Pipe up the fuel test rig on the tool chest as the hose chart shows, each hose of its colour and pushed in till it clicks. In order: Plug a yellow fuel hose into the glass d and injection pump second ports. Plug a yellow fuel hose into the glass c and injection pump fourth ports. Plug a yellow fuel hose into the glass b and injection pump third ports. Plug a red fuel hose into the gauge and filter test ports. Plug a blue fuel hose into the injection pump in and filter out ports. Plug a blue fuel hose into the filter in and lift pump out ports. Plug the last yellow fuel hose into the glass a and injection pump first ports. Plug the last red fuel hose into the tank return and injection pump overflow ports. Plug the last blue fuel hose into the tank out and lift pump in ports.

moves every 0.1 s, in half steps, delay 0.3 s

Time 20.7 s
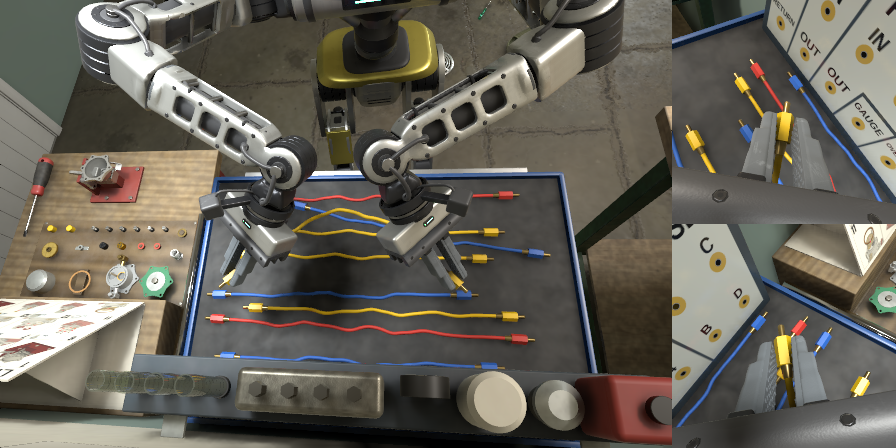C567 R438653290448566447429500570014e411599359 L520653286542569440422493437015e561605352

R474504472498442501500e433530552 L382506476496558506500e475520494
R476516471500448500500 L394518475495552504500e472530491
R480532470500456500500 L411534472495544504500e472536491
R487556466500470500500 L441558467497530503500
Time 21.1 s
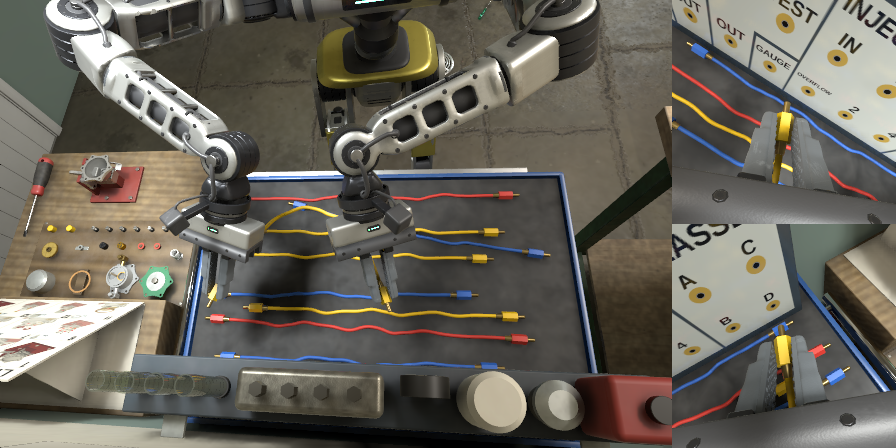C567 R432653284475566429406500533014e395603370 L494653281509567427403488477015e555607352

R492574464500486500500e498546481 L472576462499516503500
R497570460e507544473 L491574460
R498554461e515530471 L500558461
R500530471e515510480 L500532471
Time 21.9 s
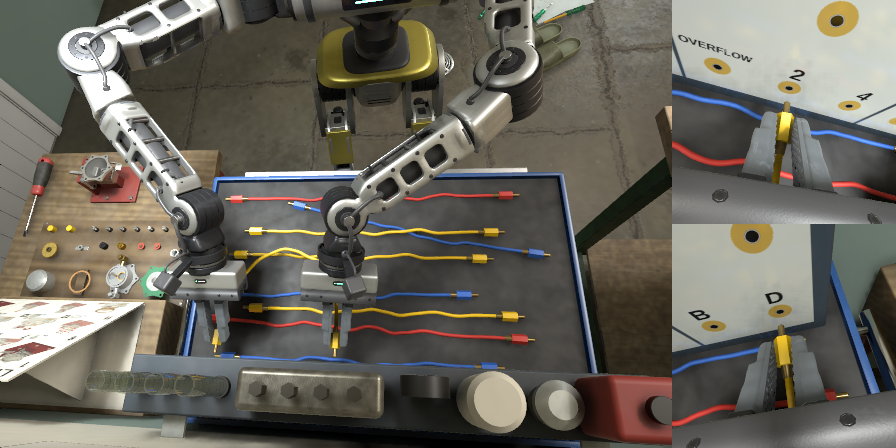C567 R428672270496566425400500506014e390616369 L477671268486565426401486506015e544623349

hold
R499500498500498500500 L501500497
R499500492 L500502489
R495502485502500499500 L498502481502500499500
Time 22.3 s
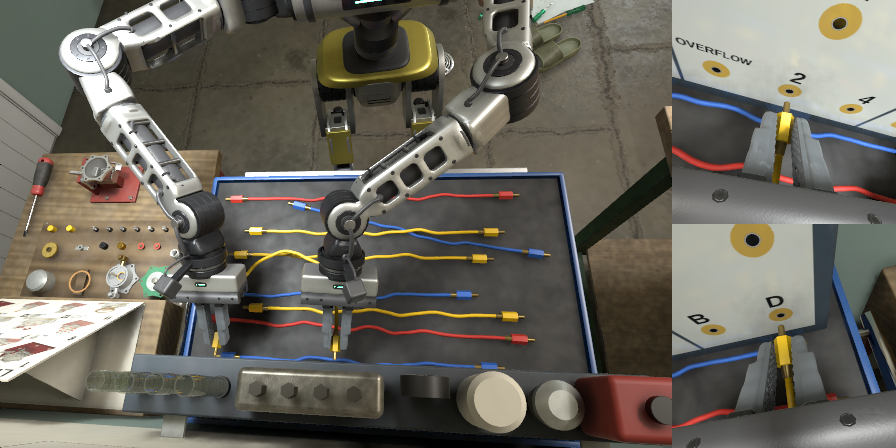C567 R428672270496566425400500506014e391616368 L477672267486565426401486506015e543624349

R496500477 L498502477
R498500477 L498500477
L502500484
hold
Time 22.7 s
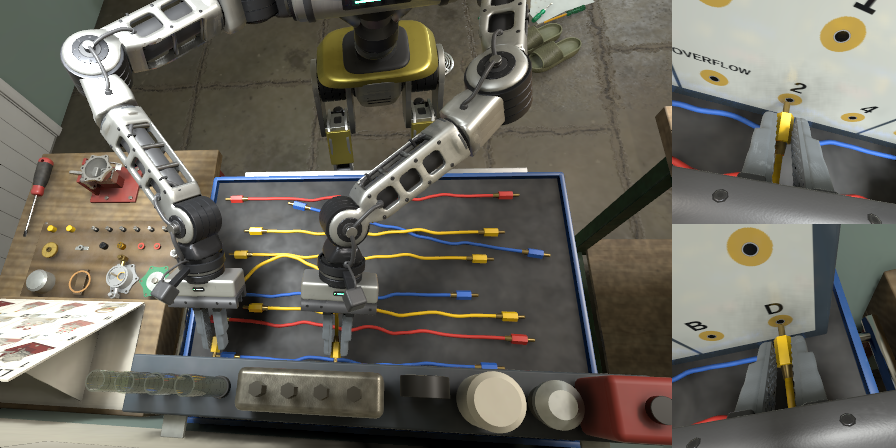C567 R427672267496567426400500505014e392616367 L477672264486566426401486506015e541625349

R499500492
hold
R499500492 L501500493
R500500485 L502500486
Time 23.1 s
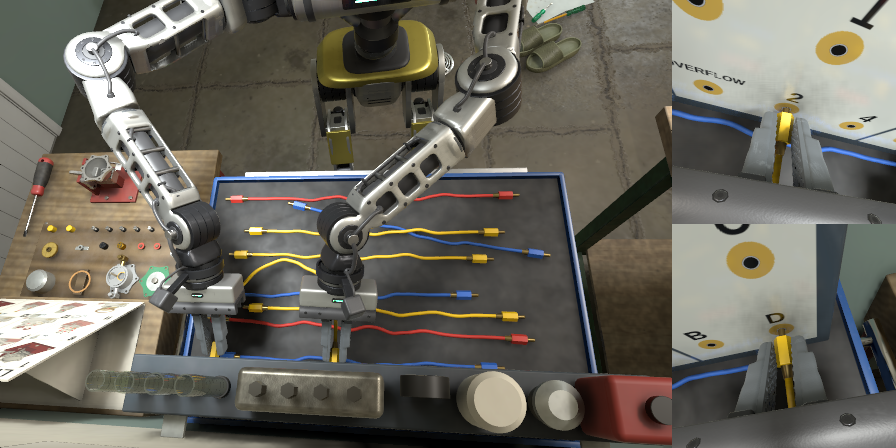C567 R427672266496567426400500505014e393616366 L477672262486566426401486506015e538627350

R499500478 L501500478
R497500475 L501502473
R498500472 L502502471
L501502473
hold
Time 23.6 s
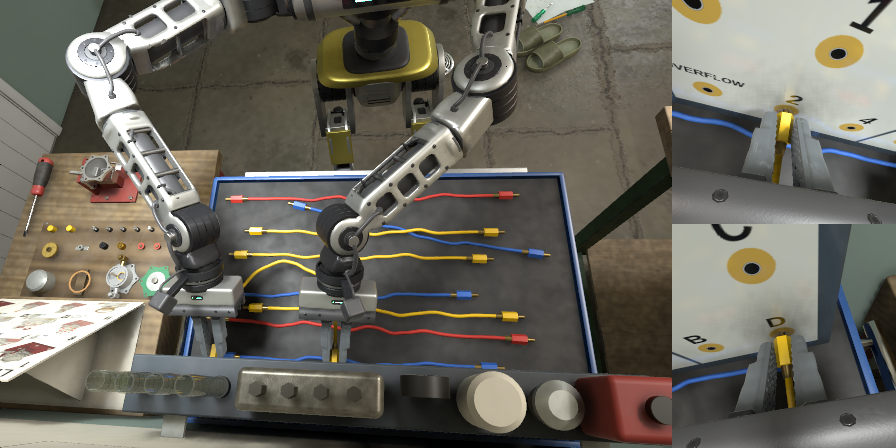C567 R427672265496568426400500505014e394617365 L477672262487567427401486506015e536628350

R500500491 L501500488
R499500498 L503500497
R500500500
L503500497
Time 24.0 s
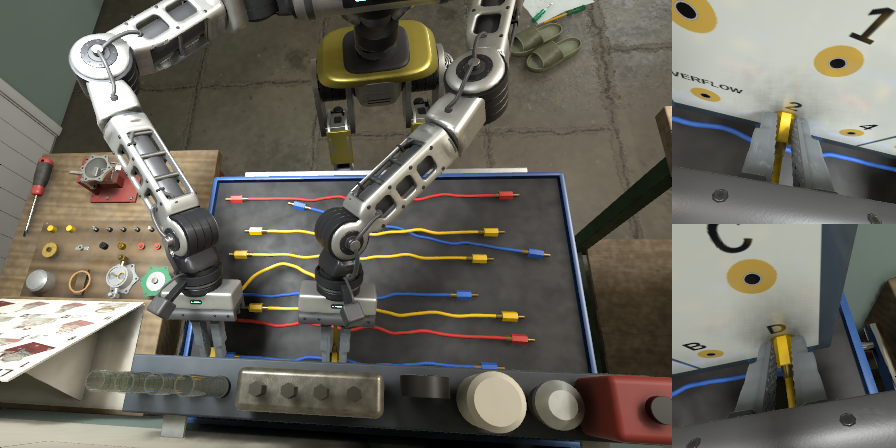C567 R427672263496568427400500505014e395617364 L477672261487568427401486505015e534629351

hold
hold
R500500500500500500510 L503500497499498498510
hold
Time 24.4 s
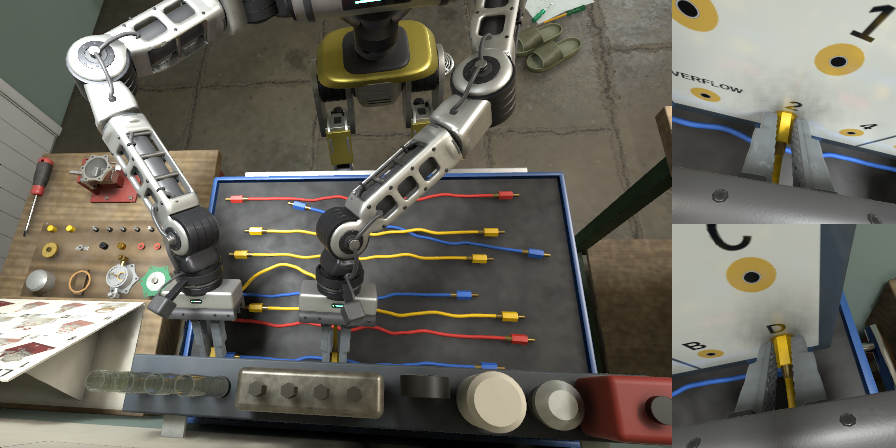C567 R427672263496567426400500505014e394617365 L477672261486566427401486506015e536628350

R500500500 L501500497498500501500
hold
R500500500
hold
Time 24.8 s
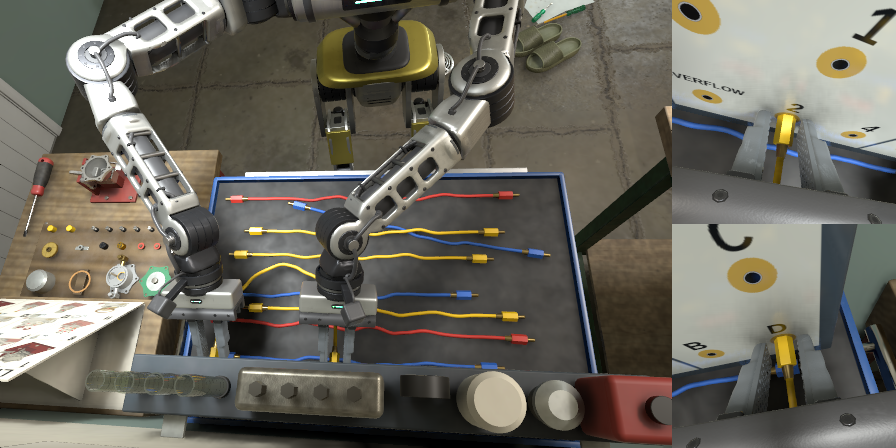C567 R427672263496567426400500505024e394617365 L477672260487566426401487505025e536628350

hold
R500490509 L502490510
R500476520 L506476519500498500500
R501454530500508500500 L516454530502492499500
R502434539500518500500 L527436536502484499500e531440501
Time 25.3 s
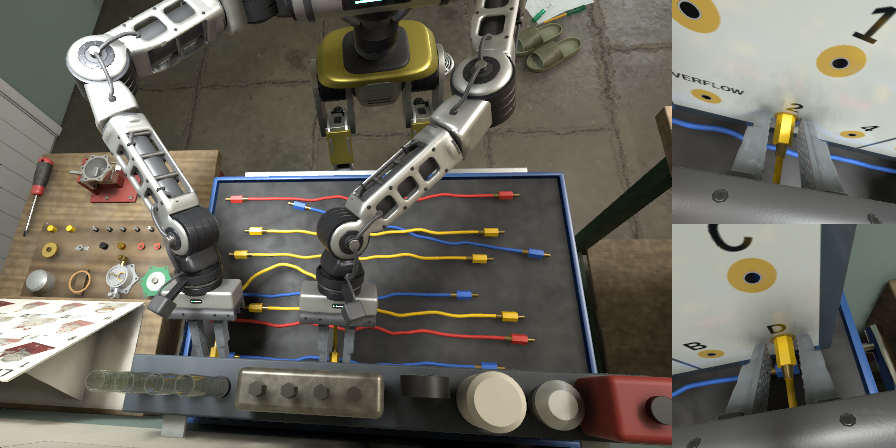C567 R427672264496567426400500505024e394617365 L477672260486566426401486506025e536628350

R505420544500530500500 L547422540501470497500e529432507
R505418546500538500500 L564418544503460497500e525434511
R506430552500546500500e522454499 L579428548505454496500
R505450559500552500500e530456493 L592448553505448496500
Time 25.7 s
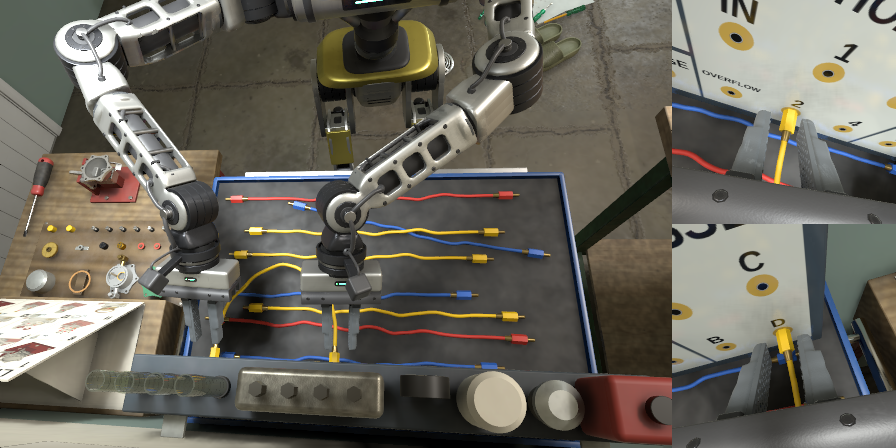C567 R427661271490567426401500514024e392613369 L481661267493566425401486497025e543620350

R505470564500556500500e537460485 L601470560505444496500
R506488567500560500500e539470480 L605488562505442496500
R507498569502560499500 L608496563506440495500
R507502569503560501535 L608502563506440495535
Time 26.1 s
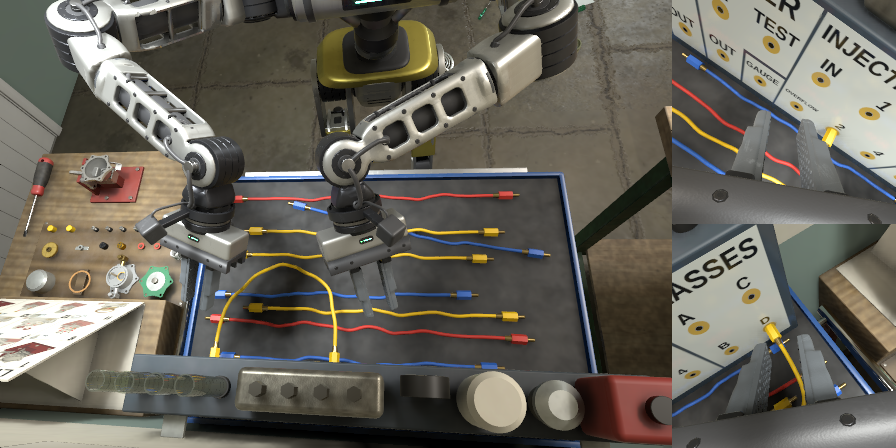C567 R428647283465566434412501547024e395604369 L499647278521568429408489463025e549607352

R507510569503560501500 L606506564505442496500
R508520567500558500500 L600518562504442494500e526482510
R507542560500558500500e541504470 L591542556506442495500e509480509
R505568550502556499500e549508467 L574566548506444495500e495494502
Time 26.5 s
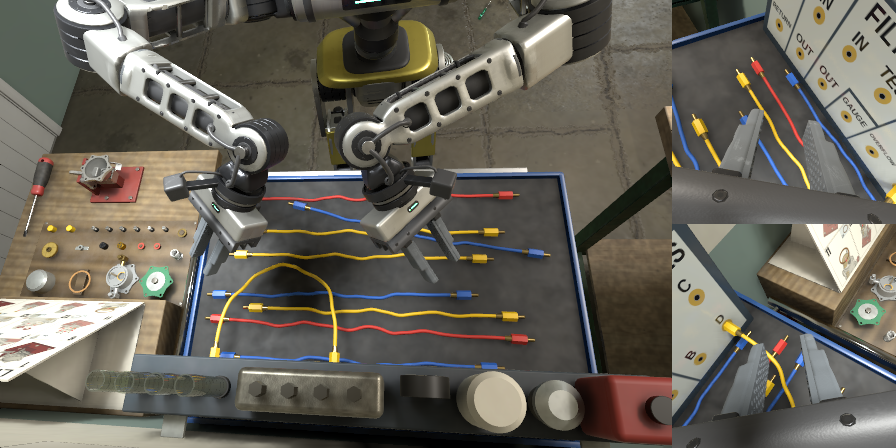C567 R429647297441567455440501580045e403599365 L521647291549569447431493428051e557602353

R502588534503556501500e548528461 L551588534505444496500e475526487
R502596519502554499500e542550457 L526596519505446496500e461556476
R500582509500542500500e533548466 L510580508505458496500
R500556504500528500500 L502554504503472497500
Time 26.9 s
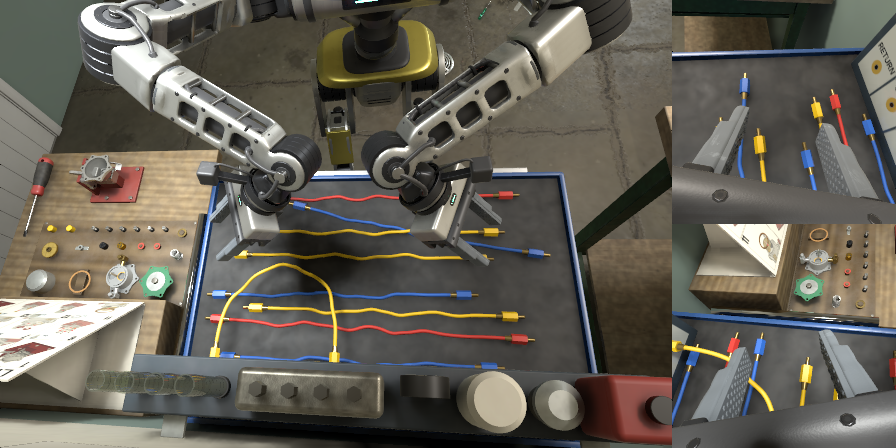C567 R431657309428567483477501597059e412599359 L539657303568568474466498406060e561600355

R502526504500514500500 L499526503500486500500
hold
L500500500
R499500498 L500500500500500500500
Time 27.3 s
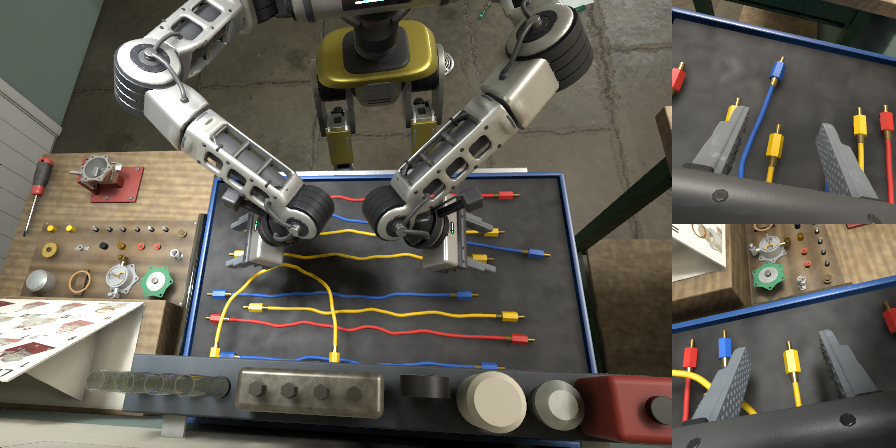C567 R431673311426567504506500600059e419609352 L541672304574567495493501400060e553611350

hold
hold
R500510500500500500461 L500510500500500500461
R498522501 L498522501500502500500
R496534500 L496534500
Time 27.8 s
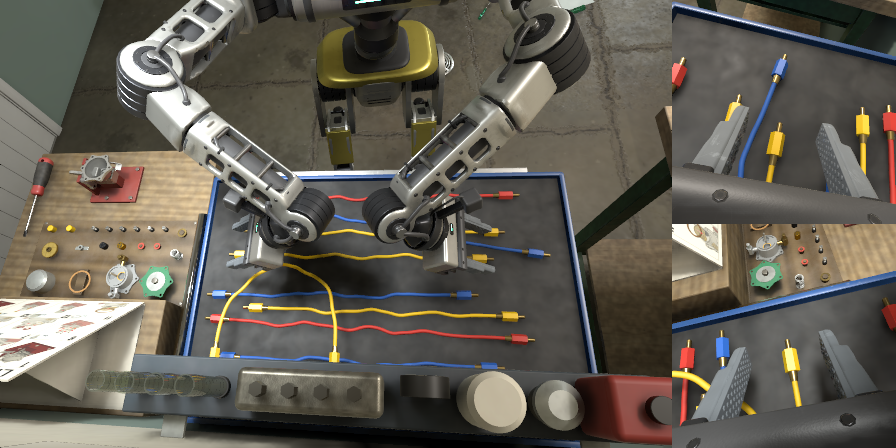C567 R431673311426567504506500600059e420609351 L541672304574567496494500400060e553612350

R496538500 L496540500500502500500
R496536500 L498538501
R499530498 L498532501
R500522500 L498522501
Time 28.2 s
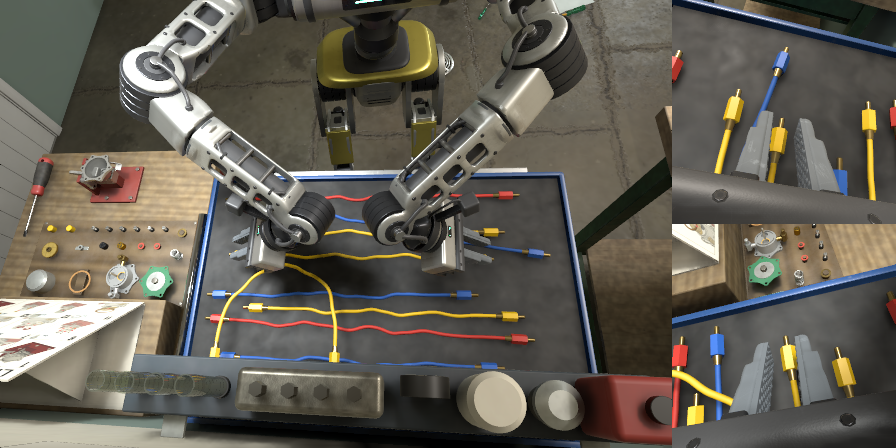C567 R431677311426567504506500600020e420612350 L541677305574567495493500400021e552614350

R500514500 L500514500
L500508500
L500504500
R500504500
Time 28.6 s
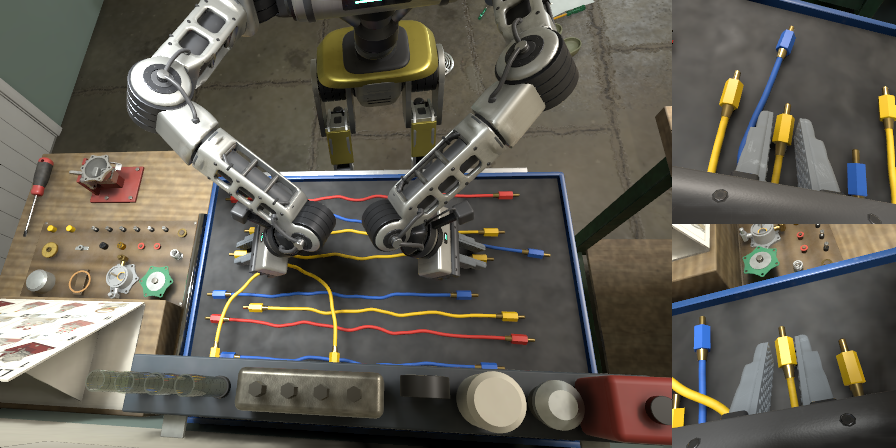C567 R430684311426567504506500600020e420616349 L540684305574567495493500400021e551619349

hold
R500504500501500497480 L500504500500502500479
hold
hold
hold
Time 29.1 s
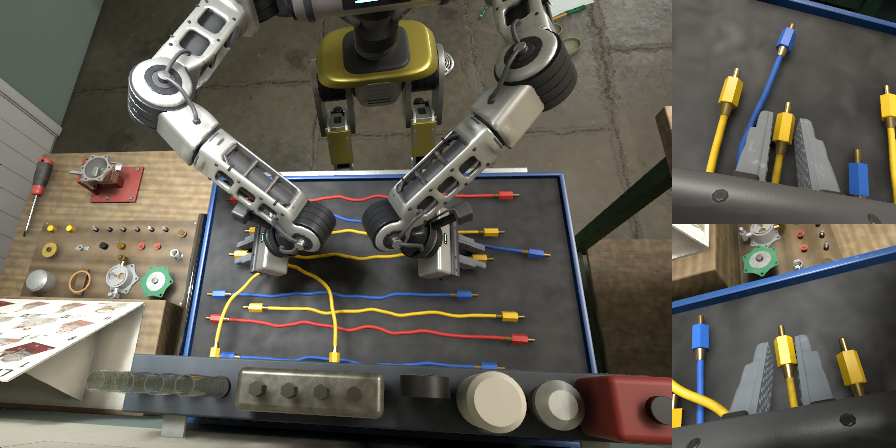C567 R430684311425567504506500600020e420616349 L540684305574567495493500400021e551619349

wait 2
R500492500 L500492500
R502478499500498500500 L500478500501502502500
R502448499500490500500 L497450499498508505500e515454509
R501426497500480500500 L490426498493518508500
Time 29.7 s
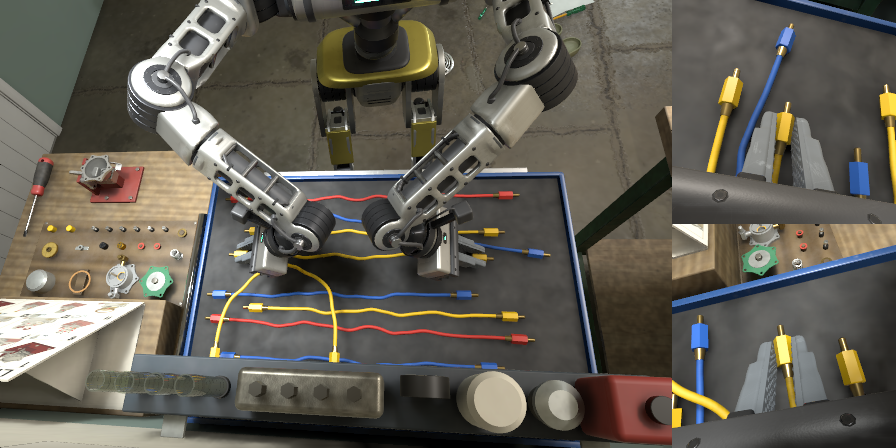C567 R430684311426567504506500600014e420616349 L540684305575566494492500400015e551619349

R500410489500468500500e478440530 L474410492490530511500
R498406481500460500500e476438535 L456406485487538515500
R497406475500456500500 L440408479488540517500
R496412471498456501500 L428412476488540517500
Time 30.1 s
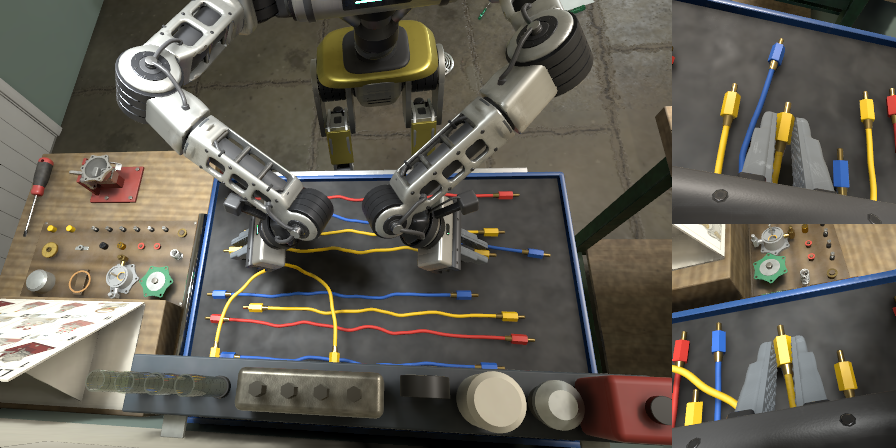C567 R430674311426567499498500600014e418610352 L539674304572569487485497401015e555610350

R496424467499456503500 L417424472485542516500
R496436467501456502500 L412438470483544516500e492470517
R497458464500452500500 L406462468484546518500e493482510
R498478461499448498500 L402480467482548519500e496498502
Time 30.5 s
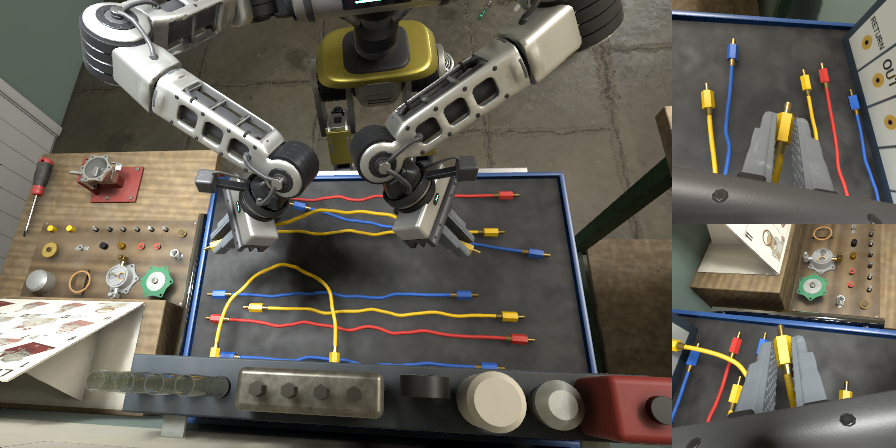C567 R430654306430567475467501594014e412598360 L527655300556574462459485410015e558598355

R497494460498448501500 L399494466483550521500e499510494
R497498460498448501500 L397500467483550521500e500516491
R498500461500446500500 L397502467483550521500e499522487
R496502462500446500500 L397504467483550521500e498530486
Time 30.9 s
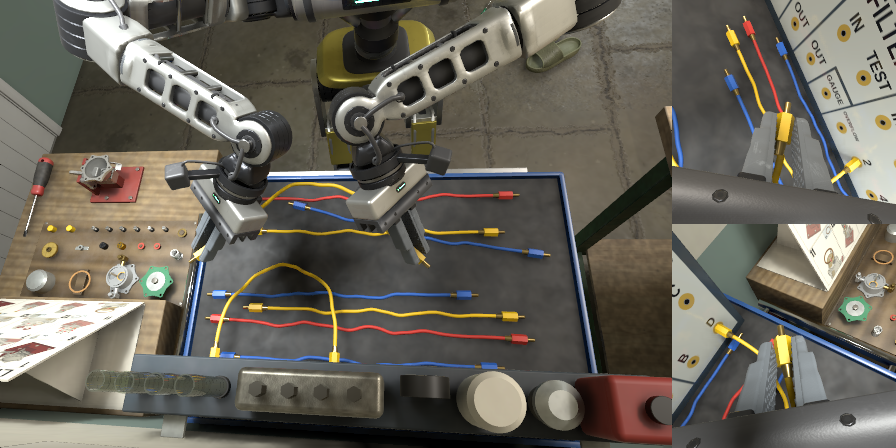C567 R429645298443567453436500577014e404595367 L507645294529573438434468432015e556594357

R496504462500448500500 L397504465483552521500e495536485
R498508461500448500500 L397506467482550519500e490542483
R498516457499452498500 L406516468482546519500e485548481
R496526453497458499500 L420530468486540517500
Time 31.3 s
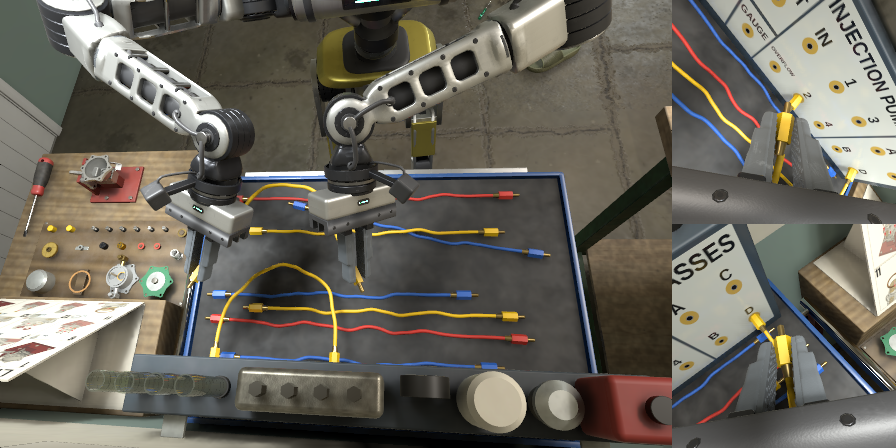C567 R428645290465567434411500546014e394600373 L485645286493566425421451464015e555599355

R498530446498472501500 L447554469492528512500
R499526444500484500500 L471574469494514507500
R499516454 L489588472
R498508470 L497590473
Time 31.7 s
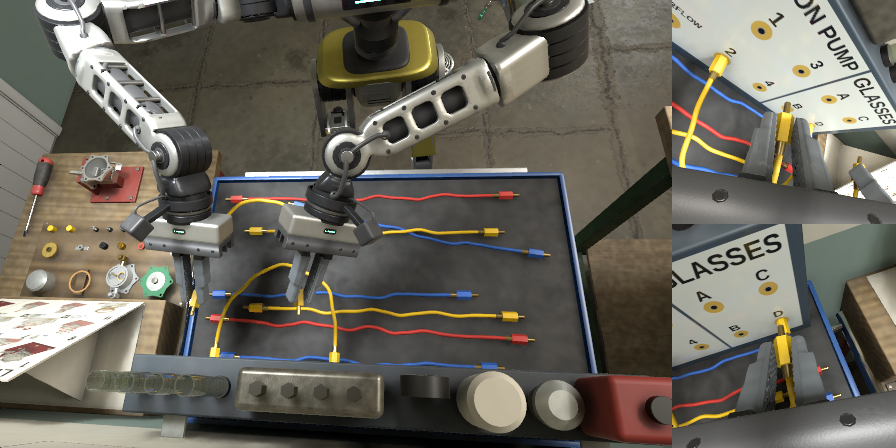C567 R428648280491566426401500513014e387606377 L465648280459554426421438498015e552608351

R500504485 L498572472
Re506494495 L500552471
L500528476
L499512483
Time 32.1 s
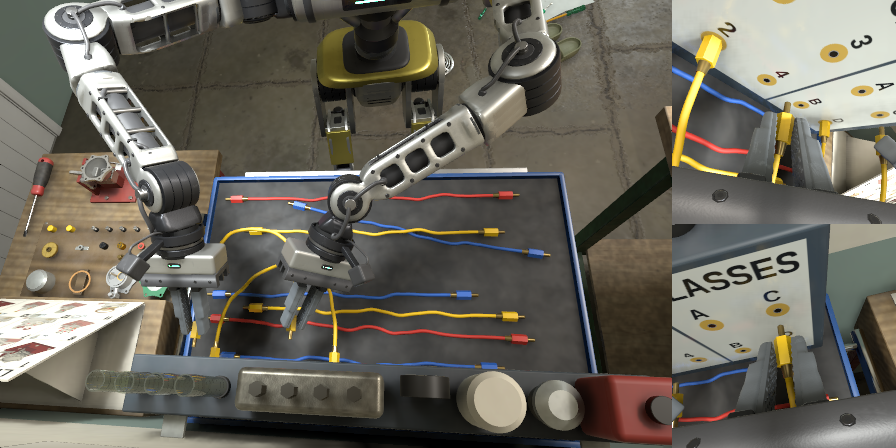C567 R427652271496566425400500506014e390608372 L461665273453551428423436505015e548622349

L500504491
hold
hold
hold
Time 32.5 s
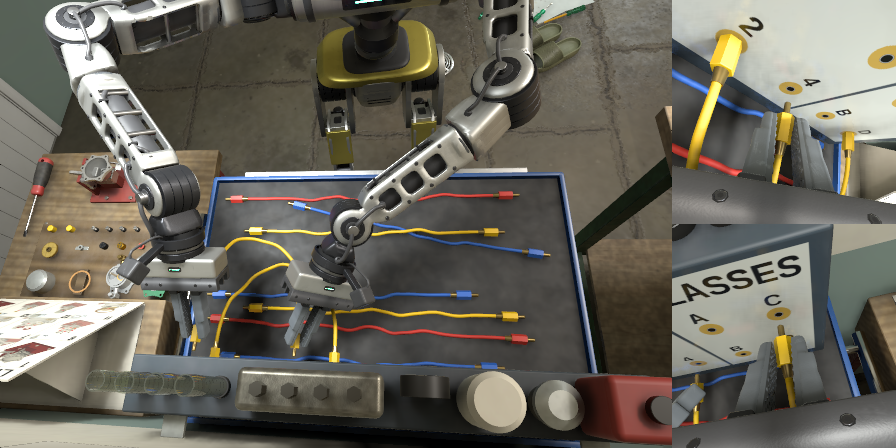C567 R427652270496566425400501506014e391607371 L461672268453551427423436504015e544627349

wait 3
R498500490498500501500 L498498490
R498500481496498502500 L498498481
R498500477 L498500477500502500500
R498498477 L498500477
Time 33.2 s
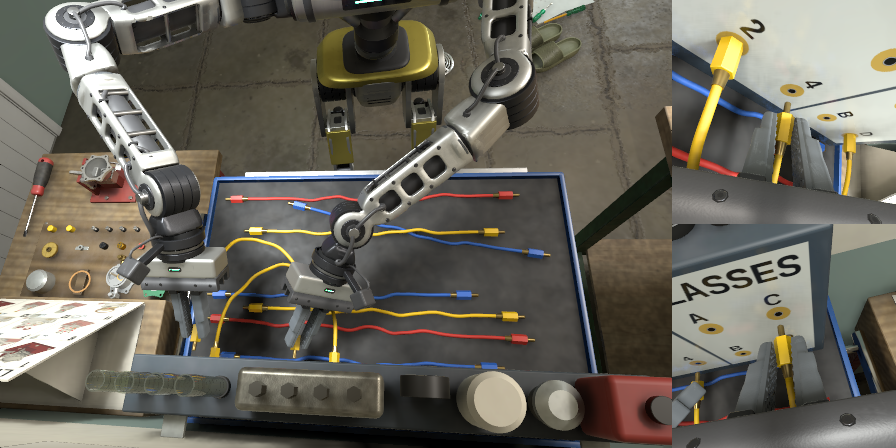C567 R427652270496566425400500506014e391607371 L461672268453551427423436504015e543628349

R500498485 L498498486
hold
hold
hold
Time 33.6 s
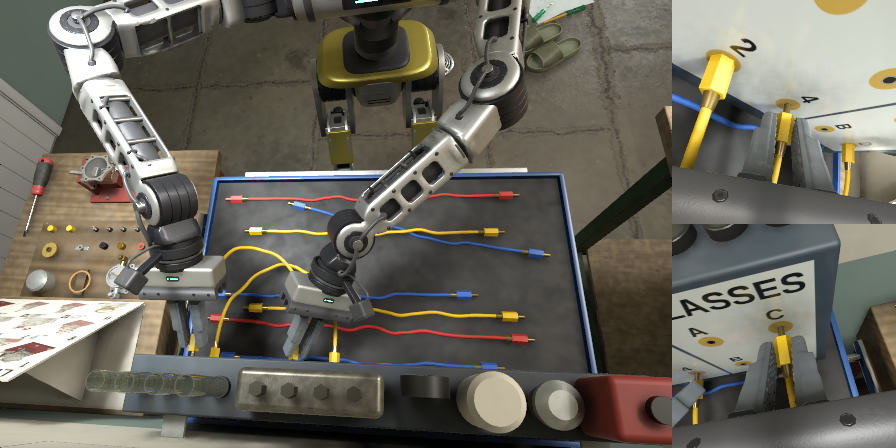C567 R427652266496565425400500505014e393608369 L460672264453551428423436505015e540629349

hold
R499500487 L500500489
R498500481 L500500480
R497500475 L500500476
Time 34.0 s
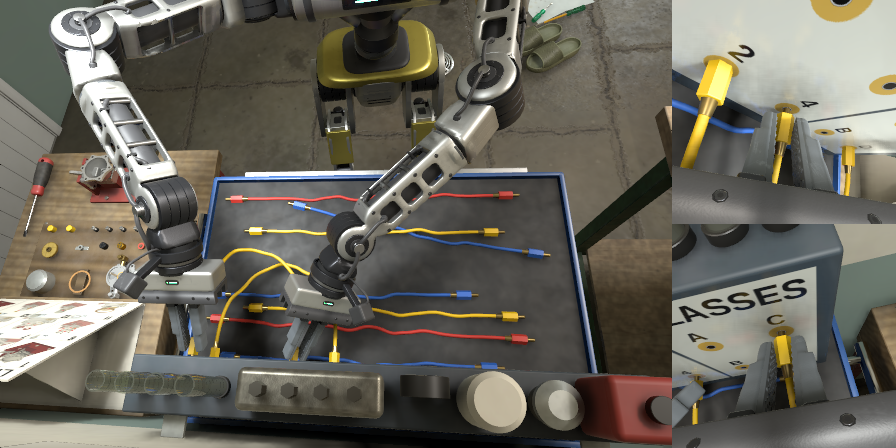C567 R427652265496565424400500505014e393608369 L460672263453551428423436505015e539630349

R498500472 L498500472
R498500472 L499500474496498502500
R499500483
R498500490 L500500491
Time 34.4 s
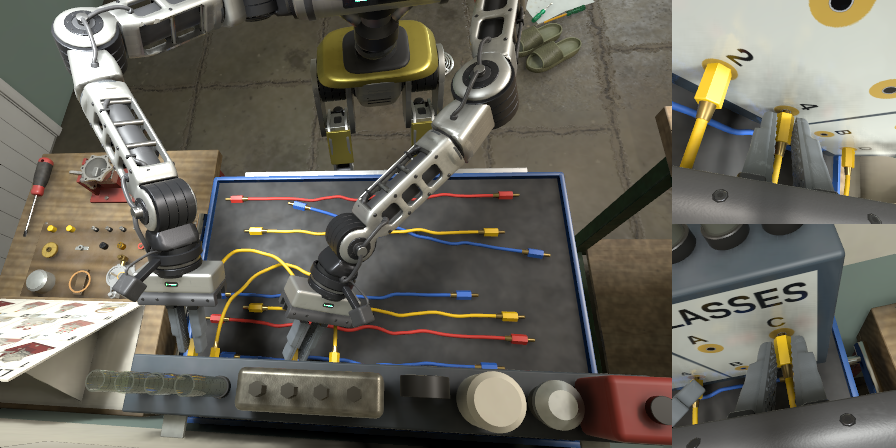C567 R427652265496566425400500505014e395608368 L460672262453552429423436505015e537631350

R499500498 L502500499e507484497
R500500500 L502500499
L502500499
hold
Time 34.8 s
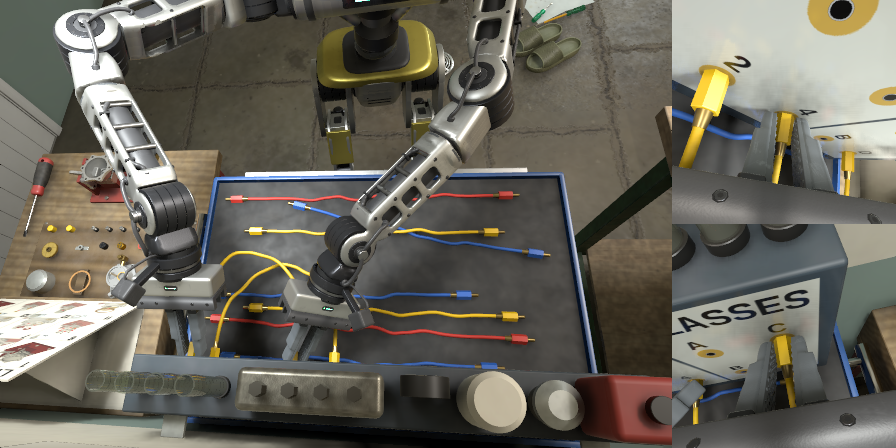C567 R427652264496566425400500505014e395608367 L460672261453551428423436505015e537631350

hold
R499500498498500501510 L502500499500500500510
hold
hold
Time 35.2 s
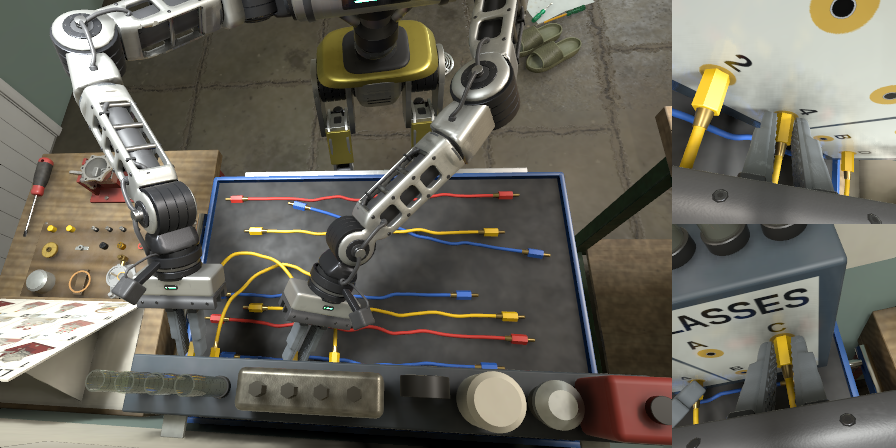C567 R427652264496565424400500505014e394608368 L460672261453550428424436505015e537629350

hold
hold
hold
hold
R501490508 L506492508
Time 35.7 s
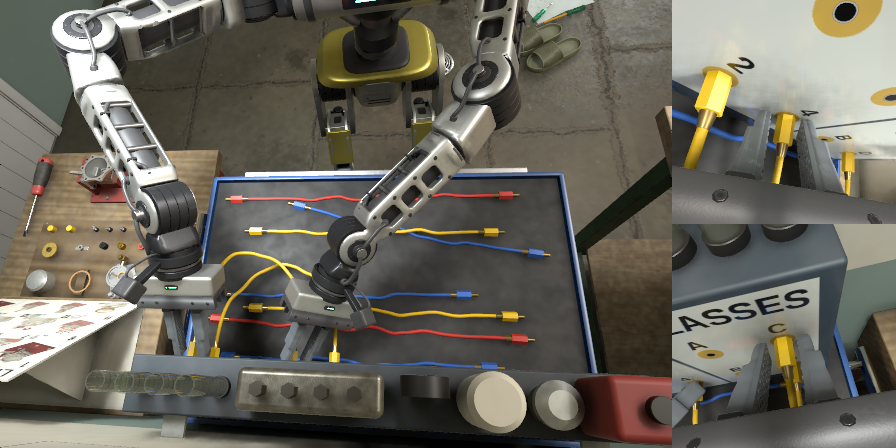C567 R427652263496565424400499505024e394608368 L460672261453550428424436505025e538629350

R501480517502502499500 L515482518500498500500
R502472530500506500500 L529464526501494497500
R504472538500512500500 L540450535505488496500
R506480543502522499500 L553436540507480492500
R507492545502530499500e509476505 L565428543510472489500e540418515
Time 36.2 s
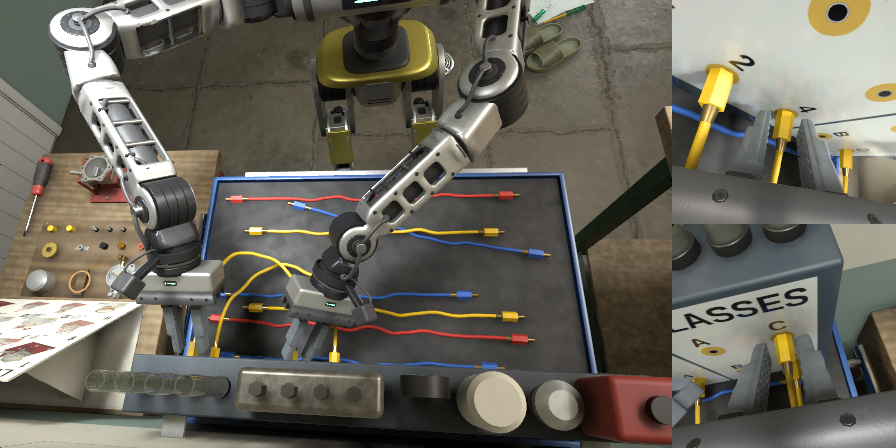C567 R427650265496565424400500506024e393607369 L462670263453550427424436505025e541627349

R510500546500534500500 L575428545514466487500
R510502552500538500500 L584438550513464485500
R511500559500540500500 L593456555515462484500
R513500562500542500500 L599474559515460484500e533444525
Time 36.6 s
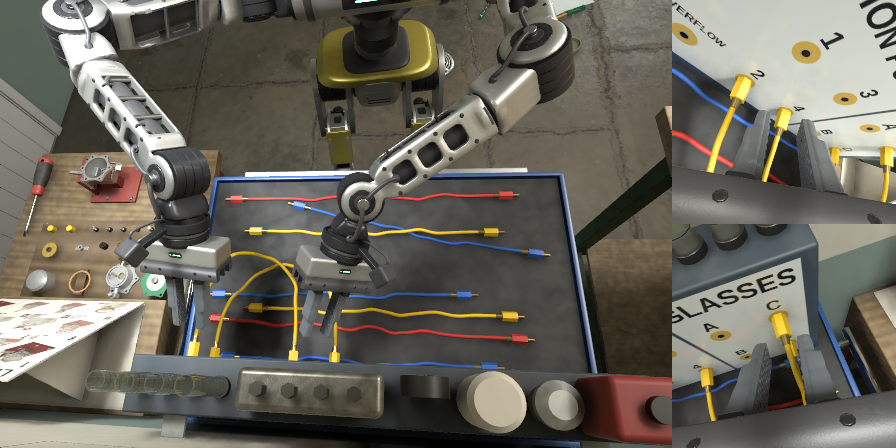C567 R428646274485566426402500520024e393603372 L473657271466556424421440491025e551612350

R514500564502544499500 L605488562517458484500e529450526
R514500566502544499500 L608496565516456482500e529458524
R515502568502546499500 L608500565516456482500e527468521
R513502569502546499500 L610500564519454483500e527472521
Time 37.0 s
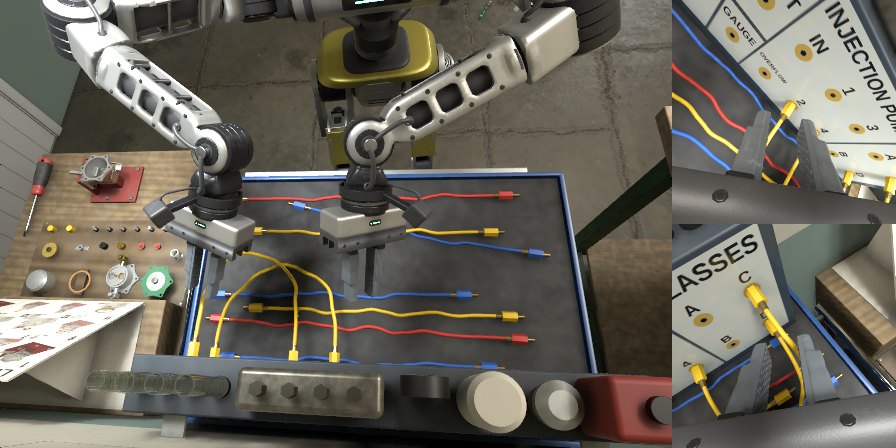C567 R430646286464565433412501548024e397599370 L492647283493565424421450464025e559599355

R514502570502546499500 L610502564519454483500e527476521
R516504570502546499535 L608504565516456482535
R517516567504546498500 L606514564516456482500
R515530563504546498500e544490480 L600528562517456484500
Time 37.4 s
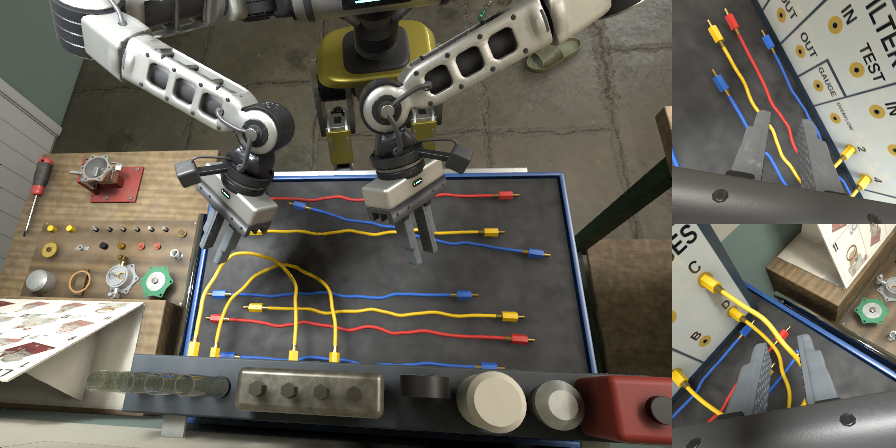C567 R433646301445566449433501574024e404595367 L515647296525572435433465435025e566591360

R512552556502546499500e549492478 L586552554519454483500
R510570546502546499500e543514470 L568570544519454483500
R507586530504548498500e537540459 L543584527519454483500
R502588514502546499500 L520586515516456482500
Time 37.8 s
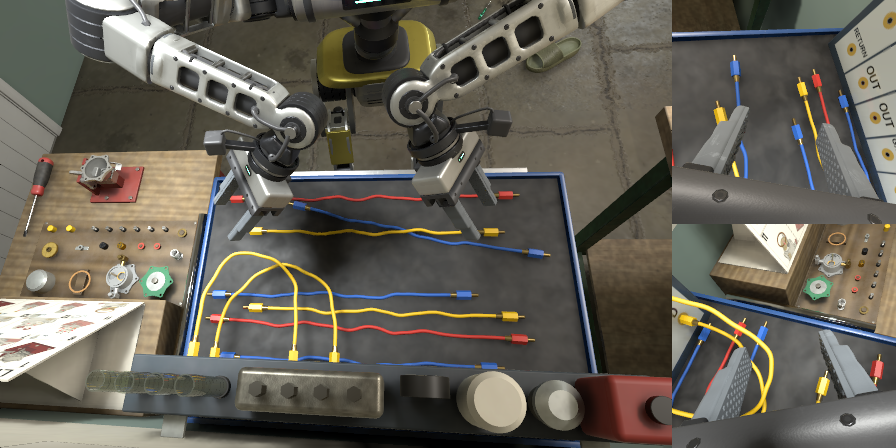C567 R436649315431567470461501592059e412593363 L537649310551573455454480414060e572589363

R501572506502536499500 L506570508513464485500
R500548504501524497500 L500548504509476491500
R502524504499512498500 L501522502505488496500
L500508500
